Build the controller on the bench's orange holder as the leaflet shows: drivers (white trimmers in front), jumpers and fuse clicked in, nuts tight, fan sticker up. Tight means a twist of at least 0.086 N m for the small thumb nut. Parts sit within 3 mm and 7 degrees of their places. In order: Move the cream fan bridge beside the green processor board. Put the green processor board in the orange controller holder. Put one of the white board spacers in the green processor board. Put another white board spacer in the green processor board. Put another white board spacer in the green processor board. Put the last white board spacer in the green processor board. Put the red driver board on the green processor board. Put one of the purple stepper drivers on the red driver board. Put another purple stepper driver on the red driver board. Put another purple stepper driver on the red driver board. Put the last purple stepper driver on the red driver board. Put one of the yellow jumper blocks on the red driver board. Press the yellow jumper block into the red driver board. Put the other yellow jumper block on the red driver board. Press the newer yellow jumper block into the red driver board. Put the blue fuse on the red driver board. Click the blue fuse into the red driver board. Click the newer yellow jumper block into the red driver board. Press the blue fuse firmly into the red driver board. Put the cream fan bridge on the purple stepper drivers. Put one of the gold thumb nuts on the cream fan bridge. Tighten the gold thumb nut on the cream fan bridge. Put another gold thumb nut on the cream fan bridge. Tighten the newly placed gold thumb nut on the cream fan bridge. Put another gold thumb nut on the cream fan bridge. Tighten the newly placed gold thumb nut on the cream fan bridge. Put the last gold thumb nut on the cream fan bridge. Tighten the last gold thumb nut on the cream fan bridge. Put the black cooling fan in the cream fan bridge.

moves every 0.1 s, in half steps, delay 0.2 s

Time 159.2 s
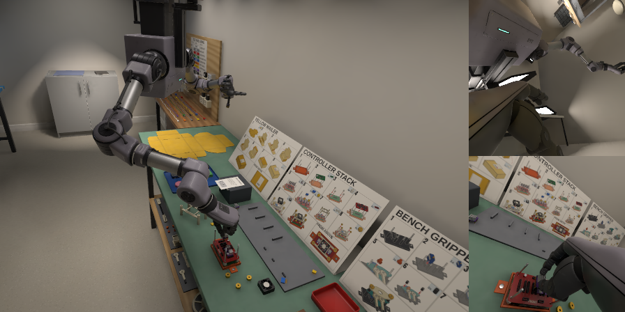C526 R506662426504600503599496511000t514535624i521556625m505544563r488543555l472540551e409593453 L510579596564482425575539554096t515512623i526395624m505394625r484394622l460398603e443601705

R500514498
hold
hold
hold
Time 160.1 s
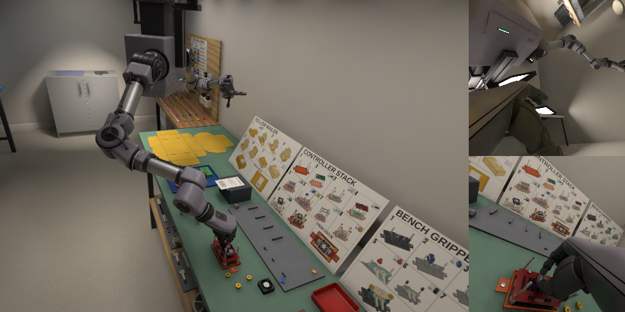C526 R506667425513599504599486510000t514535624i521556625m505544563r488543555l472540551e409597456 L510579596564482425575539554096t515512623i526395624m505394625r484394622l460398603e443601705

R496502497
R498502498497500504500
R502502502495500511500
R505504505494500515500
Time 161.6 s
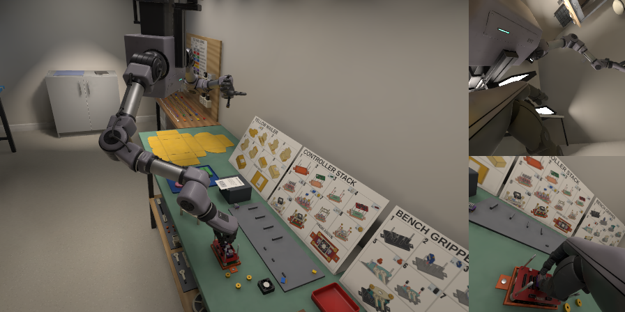C526 R506668425505600500599495510000t514536624i521556625m505545563r488543555l472540551e411600458 L510579596564482425575539554096t515512623i526395624m505394625r484394622l460398603e443601705

R497514504
R497516504
R497518504
hold
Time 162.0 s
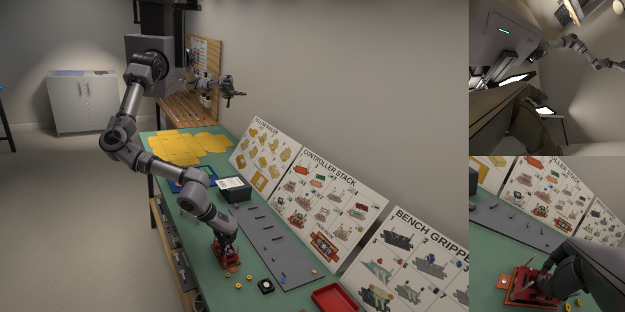C526 R506669425506600500599495510000t514536624i521556625m505545563r488543555l472541551e411600458 L510579596564482425575539554096t515512623i526395624m505394625r484394622l460398603e443601705

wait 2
R497512504
hold
R498508502
R500502502
R500496502
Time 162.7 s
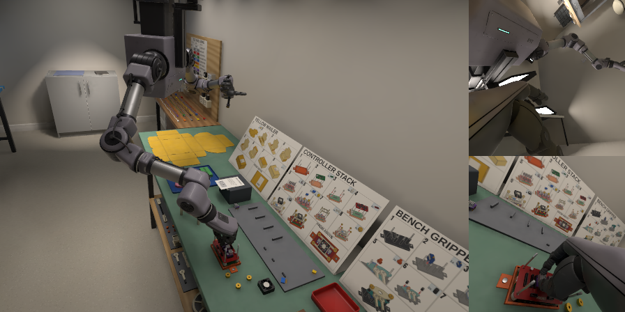C526 R506670425505600500599495510000t514536624i521556625m505545563r488543555l472541551e411601459 L510579596564482425575539554096t515512623i526395624m505394625r484394622l460398603e443601705

R500492500
hold
hold
hold
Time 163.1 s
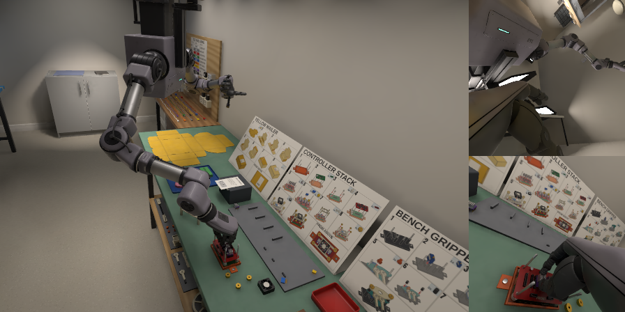C526 R506669426505600500599495510000t515536624i521556625m505545563r488543555l472541551e411600458 L510579596564482425575539554096t515512623i526395624m505394625r484394622l460398603e443601705

R500504500
R502506500t505519493i498482492
Rt502507498i500494498
R500502500t500499500i500501500
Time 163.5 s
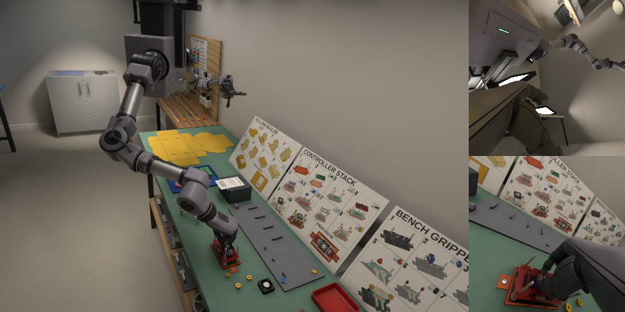C526 R506669425505600500599495510000t515536624i521556625m505545563r488543555l472541551e411600458 L510579596564482425575539554096t515512623i526395624m505394625r484394622l460398603e443601705

hold
Rt500499500
Rt500499500i500500499
Rt500497500i500502500
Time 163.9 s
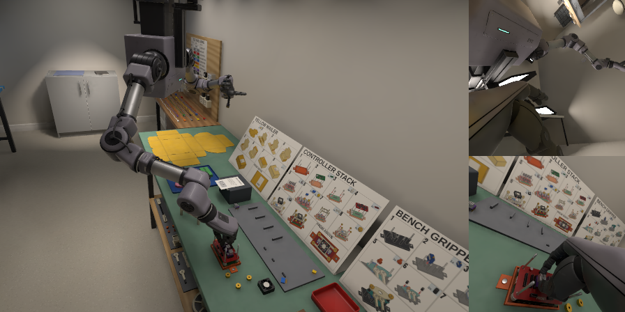C526 R506670425506600500599494510003t514534624i521558626m505545563r488543555l472541551e411601459 L510579596564482425575539554096t515512623i526395624m505394625r484394622l460398603e443601705

Rt500496500i500503500
Rt501496500
Rt501498500i500501500
Rt501500500m500500501r500500501
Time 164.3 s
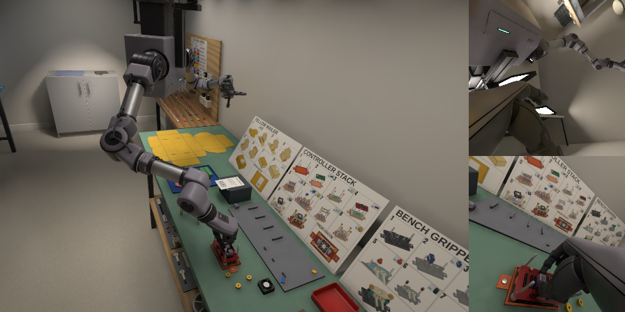C526 R506670425505600500599495510007t514531624i522560625m505545563r488543555l472541551e411601459 L510579596564482425575539554096t515512623i526395624m505394625r484394622l460398603e443601705

Rt500501500m500499505r500498505l500498504
Ri500501500m500500506r500497506l500499504
Rm500500506r500498506l500499504
Rm500499505r500499504l500499504
R500498500
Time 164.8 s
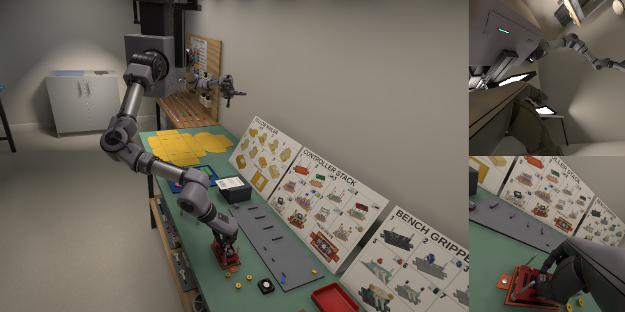C526 R506670425505600500599495510007t515530624i522561625m505544567r488541560l473539554e411601459 L510579596564482425575539554096t515512623i526395624m505394625r484394622l460398603e443601705

R500488500
R500474500t500499500i500502500m500500501r500500501
R500454498m500500502r500500502l500499501
R500438500
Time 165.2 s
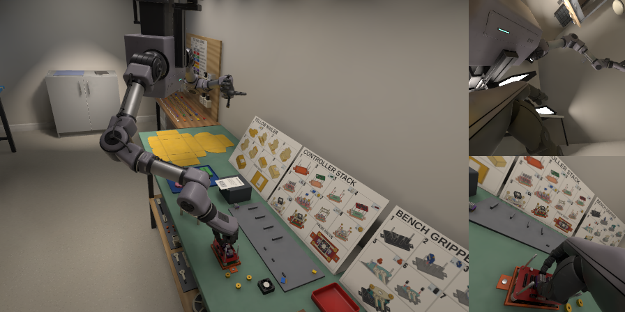C526 R506669426506600500599494510007t515531624i522562626m505543572r489540563l473538558e411600458 L510579596564482425575539554096t515512623i526395624m505394625r484394622l460398603e443601705

R503438506
R504450520502498500500r500500501l500500501
R507472543502494502500
R510490565504492501500
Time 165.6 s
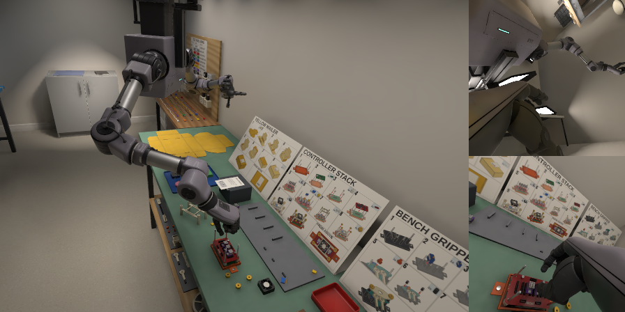C526 R506657426505600500599495510009t515530624i522564626m505543574r489540565l473537559e407590452 L510579596564482425575539554096t515512623i526395624m505394625r484394622l460398603e443601705

R515498591506488501500
R519502602506486503500
R522506610504486503500
R522512612504486501500
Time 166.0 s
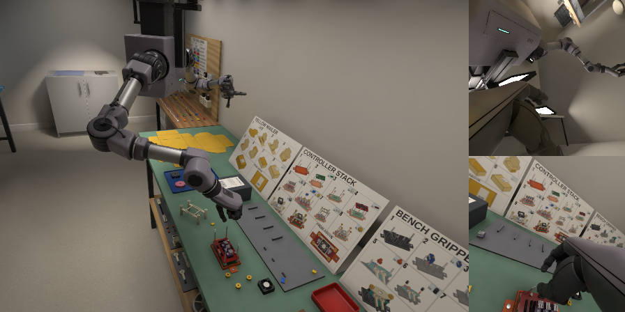C526 R509653439504600502599495515009t515530624i522564626m505543574r489540566l473538560e406590452 L510579596564482425575539554096t515512623i526395624m505394625r484394622l460398603e443601705

R520530610506486503500
R520546610506486503500
R520556600504488503500
R517558589504488503500
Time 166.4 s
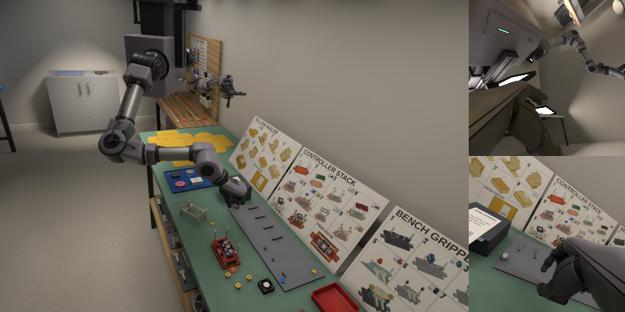C526 R513657463502600507597497525009t515530624i522564626m505543574r489540566l473538560e409608465 L510579596564482425575539554096t515512623i526395624m505394625r484394622l460398603e443601705

R512542561502492502500
R507526537500494500500
R502512514
R500504504
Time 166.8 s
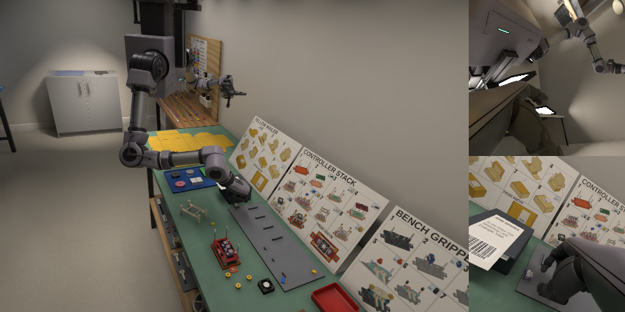C526 R516668482499600510594498533009t515530624i522564626m505543574r489540566l473538560e416624485 L510579596564482425575539554096t515512623i526395624m505394625r484394622l460398603e443601705

hold
R500500500
R500502502
R499512508
R500520514502500502500
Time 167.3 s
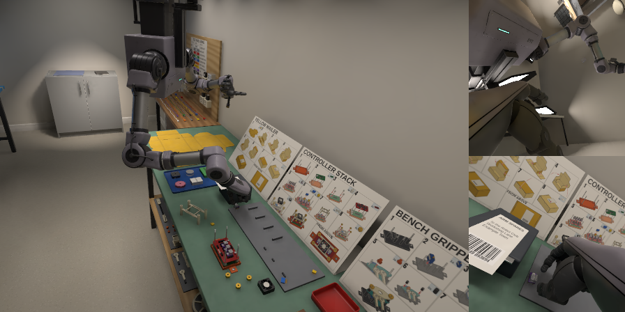C526 R517669484499600509594498534009t515530624i522564626m505543574r489540566l473538560e416625488 L510579596564482425575539554096t515512623i526395624m505394625r484394622l460398603e443601705

R499522512
R499518508t500501500i500498500
R499512504t500504500i499495500
R498508502
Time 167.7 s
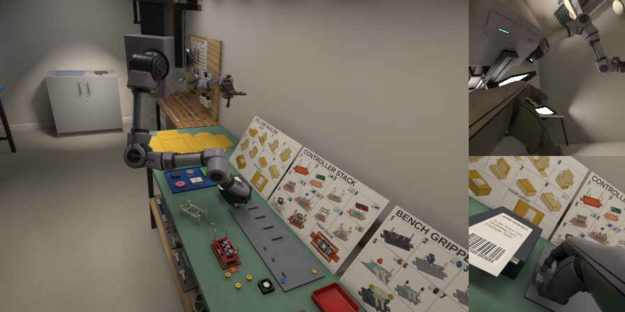C526 R516673486498599510594498534009t515530624i522564626m505543574r489540566l473538560e417626491 L510579596564482425575539554096t515512623i526395624m505394625r484394622l460398603e443601705

Rt500504500i499495500
Rt500503500i499495500
Rt500504500i499495500
Rt501503499i500496498
